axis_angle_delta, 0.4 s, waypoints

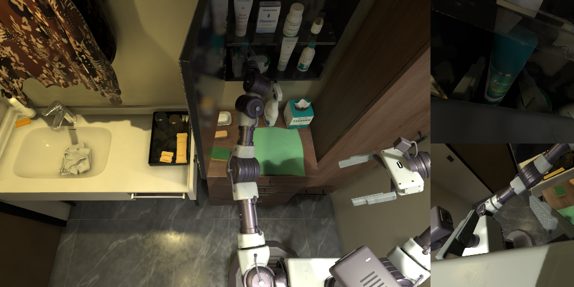R 313 -12 599, -10 86 -50, 97 -3 -25, 104. L 885 244 507, 96 19 -23, 19 -98 0, 62. Camera 116 336 1233, 44 1 -90, 0 -100 -1

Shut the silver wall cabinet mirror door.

right position: 0.0 0.0 0.0; rotation: -0.28 -0.96 -0.03 0.1
left position: -8.7 -1.5 0.1; rotation: 0.02 -0.16 0.99 1.0
